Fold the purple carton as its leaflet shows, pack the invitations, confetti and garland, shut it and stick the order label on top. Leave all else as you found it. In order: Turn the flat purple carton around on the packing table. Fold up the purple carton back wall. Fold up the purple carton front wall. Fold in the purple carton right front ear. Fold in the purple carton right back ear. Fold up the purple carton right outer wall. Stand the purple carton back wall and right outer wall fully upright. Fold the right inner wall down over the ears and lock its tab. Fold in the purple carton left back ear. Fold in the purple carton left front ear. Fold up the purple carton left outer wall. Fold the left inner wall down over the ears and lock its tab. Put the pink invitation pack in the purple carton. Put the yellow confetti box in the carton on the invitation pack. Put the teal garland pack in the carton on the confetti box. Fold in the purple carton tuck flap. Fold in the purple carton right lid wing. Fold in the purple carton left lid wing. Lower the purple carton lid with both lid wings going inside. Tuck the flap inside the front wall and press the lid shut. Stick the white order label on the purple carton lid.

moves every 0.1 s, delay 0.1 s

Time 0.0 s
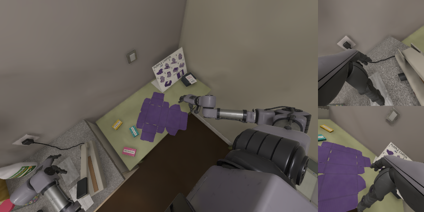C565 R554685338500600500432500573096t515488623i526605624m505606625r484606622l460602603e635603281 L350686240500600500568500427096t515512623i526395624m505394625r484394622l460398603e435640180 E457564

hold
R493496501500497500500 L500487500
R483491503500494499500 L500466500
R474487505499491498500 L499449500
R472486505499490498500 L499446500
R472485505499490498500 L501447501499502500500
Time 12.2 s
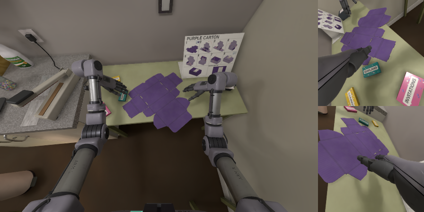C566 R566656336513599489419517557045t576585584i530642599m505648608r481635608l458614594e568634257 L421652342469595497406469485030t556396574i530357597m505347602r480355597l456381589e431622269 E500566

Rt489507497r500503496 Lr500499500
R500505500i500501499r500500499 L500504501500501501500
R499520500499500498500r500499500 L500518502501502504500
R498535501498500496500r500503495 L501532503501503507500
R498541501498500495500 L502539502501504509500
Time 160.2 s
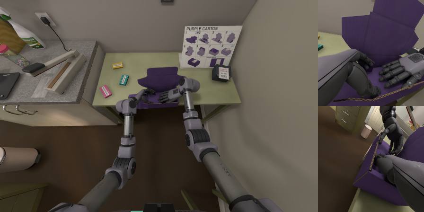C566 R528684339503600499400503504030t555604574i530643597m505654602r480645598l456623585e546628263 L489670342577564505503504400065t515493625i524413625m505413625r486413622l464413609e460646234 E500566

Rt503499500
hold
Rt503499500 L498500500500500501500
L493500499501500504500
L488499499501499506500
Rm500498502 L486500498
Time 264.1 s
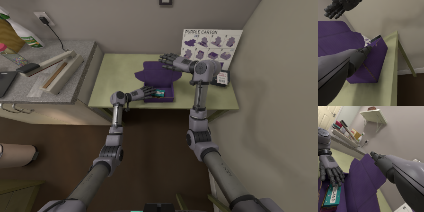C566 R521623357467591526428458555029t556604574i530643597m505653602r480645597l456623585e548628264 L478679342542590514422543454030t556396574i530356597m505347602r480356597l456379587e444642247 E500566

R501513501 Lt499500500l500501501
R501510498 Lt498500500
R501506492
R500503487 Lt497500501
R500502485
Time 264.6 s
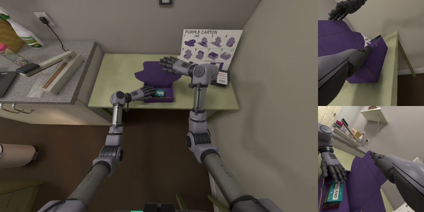C566 R522628356467591526428458555029t556604574i530643597m505653602r480645597l456623585e548630261 L478679342542590514422543454030t556396574i530356597m505347602r480356597l456380586e444641247 E500566

R500503485 Lt497499501
R500504486 L499505499l500500501
R500506487r500499501 Lt498499500
R500507487 Lt497499500l500499500
R500509487r500497503 Lt498499500l500499500
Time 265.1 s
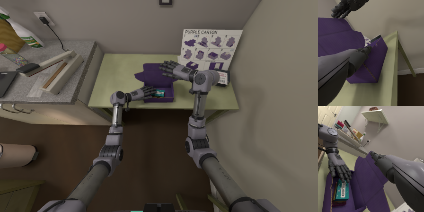C566 R522629349467591526428457555029t556604574i530643597m505653602r480647595l456623585e547634256 L478679343542590514422543454030t556396575i530356597m505347602r480356597l456378586e444641247 E500566

R500511488r500496505l500499500 Lt497499500l500499499
R499513489 Ll500501501
R499515490r501496505 Ll500502502
R500518491r501494507 Ll500501501
R500522492 Ll500501501
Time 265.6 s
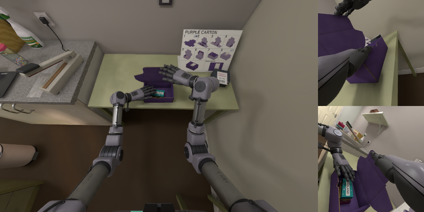C566 R522632344466589529429455554030t556604574i530643597m505654601r479649592l455624583e546639250 L478679343542590515422543454029t555396574i530356597m505347602r480356597l455377584e444642247 E500566

R499524494r501492510 Lt497499501l500502502
R499526495m500498503r501490512l501497503
R499528496m500497504r501489513l501496504
R499523499r501491510l501497503 Lt498499501
R500518500r501493508l500499500
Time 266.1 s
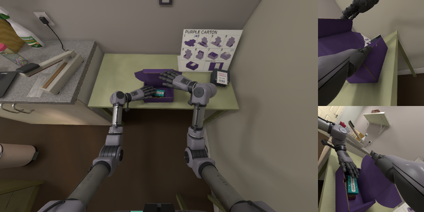C566 R522640342465589529428455553029t556604574i530643597m505652604r480645597l456622586e546642245 L478679342542590514423543454029t555396574i530356597m505347602r480356597l456378585e444641247 E500566

R500517500l500501498
R500517501l500502496 Lt496499500
R500517503m500501499r501495505l499503495 Lt497499500
R500515504r500497503l499503497
R500515505m500501499r500498502 Lt496499501
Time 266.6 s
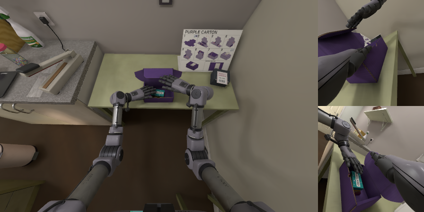C566 R521648342466590527428457554029t556604574i530643597m505653603r480642601l456620588e547643243 L478679342542590514422543454030t556396574i530356597m505347602r480356597l456378585e445641247 E500566

R500512504r500498501l499502497 Lt498500501
Rr500498501 Lt498500500
Rl500499500 Lt498499500
Rl500499501
Rr500499501
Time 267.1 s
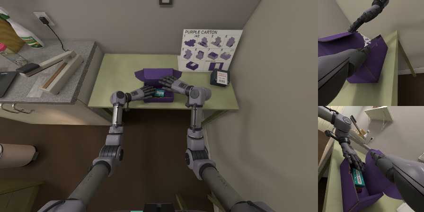C566 R521652343466590526428457555029t556604574i530643597m505654602r480642600l456622585e547643243 L478679343542590514422543454029t552395574i530356597m505347602r480356597l456378585e445641247 E500566

Lt501501500
Lt502501500
R500501500
Rr500499501 Lt501500500
hold
Lt502501501l500500501
Rr500499501 Lt503501501
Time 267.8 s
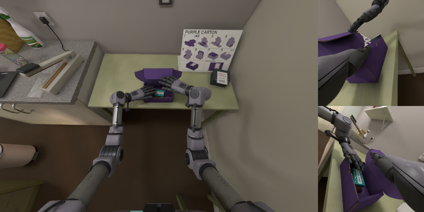C566 R522652343466590526428457555029t556604574i530643597m505654602r480643598l456622585e547643243 L478679343541590514422543454029t554395574i530356597m505347602r480356597l456378585e445641247 E500566

hold
Lt502501500
Rr500500502 Ll501503504
Lt503501500l501504504
Ll501504504
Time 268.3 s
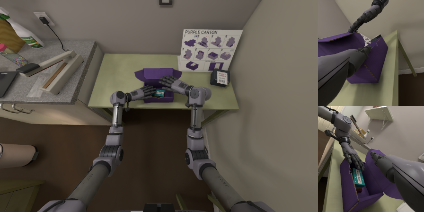C566 R522652343466590526428457555029t556604574i530643597m505654602r480644598l456622585e547643243 L478679343541590515422543454029t555396575i530356597m505347602r480356597l455377584e445641247 E500566

hold
Rr500497503 Ll500500501
hold
Ll500501500
Rr500499500 Ll500501501
Rr501500500
hold
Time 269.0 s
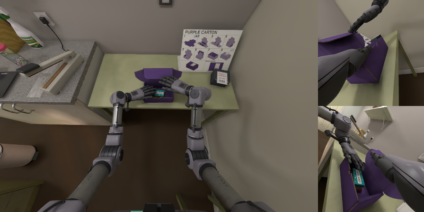C566 R522652343466590526428457555029t556604574i530643597m505654602r480644599l456622585e547643243 L478679343541590515422543454030t556396574i530356597m505347602r480356597l456377585e445641247 E500566

Ll501502502
R500498497 Ll500501501
R500493494 Ll501502502
R500489491 Lt501500500l500501500
R500488491r500499501 Ll501502501
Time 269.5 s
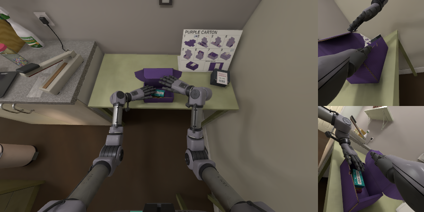C566 R522650342466590526428457555029t556604574i530643597m505654602r480645598l456622585e547643243 L478679343541590515422543455030t556396574i530356597m505347602r480356597l456378585e445641247 E500566

R500487494 Ll500501500
R500486497 Ll500502500
R500484500 Ll500500499
R499485502 Lt500501500l500499497
R499485505r501500500 Lt500501500l500499497
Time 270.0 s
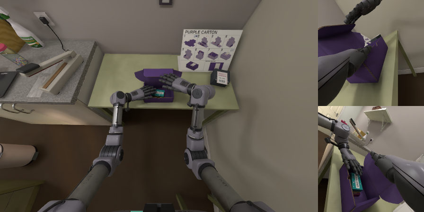C566 R522643340467591526428458555029t556604574i530643597m505654602r480644598l456622586e546642244 L478679343541590514422543454029t556396574i530356597m505347602r480356597l456378585e445641247 E500566

R500486506m500501499 Ll500500499
R500486507m500501498 Ll500500502
R500486507m500499500 Ll500499501
R500489505 Lt500500501l500501501
R500495502 Lt501500501
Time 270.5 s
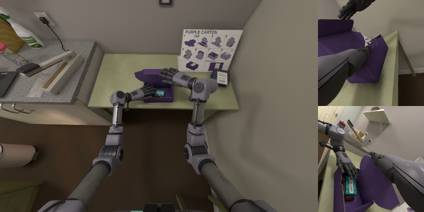C566 R521635344467591526428458555029t556604574i530643597m505653602r480644598l456622586e546639249 L478679343541590514422543454030t555397574i530356597m505347602r480356597l455375582e445641247 E500566

Ll501502503
Ll501502503
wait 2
Ll501503502
R500501498 Lt499500500
Ll500501500
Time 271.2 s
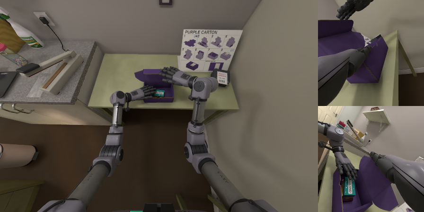C566 R521634344467591526428458555029t556604574i530643597m505653602r480644598l456622586e546638250 L478679343541590514422543454030t556396575i530356597m505347602r480356597l456378585e445641247 E500566

R500501498 Ll501503502
Lt500499500l500502501
Lt501500500l500501501
R503500499 Ll500499499
R521498497 Lt501501500l500499500
